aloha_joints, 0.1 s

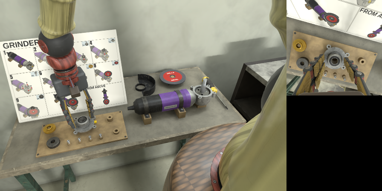R joints -32 22 36 93 0 29 23, 488 282 864, 0 0 -100, 14 -99 0, 56. Torso joints 262. Camera -31 256 1345, 71 -29 -64, -39 -92 -2
[-0.551, 0.380, 0.626, 1.628, 0.002, 0.501, 0.404, 0.42, 0.262]

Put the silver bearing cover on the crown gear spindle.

[-0.550, 0.387, 0.633, 1.627, 0.002, 0.482, 0.404, 0.42, 0.262]
